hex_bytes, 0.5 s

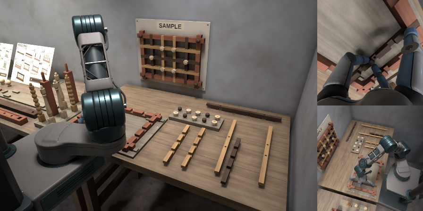R -317 567 976, -6 100 1, -88 -6 47, 16, tips 0 -17 156, 115 0 145, 0 18 157, -117 0 144. Base. Camera 1410, -1 48 87, 100 3 0

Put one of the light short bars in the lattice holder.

7FC48C62D8197F47FDDD68007D980E8738007A68008208147A98007BE800800800
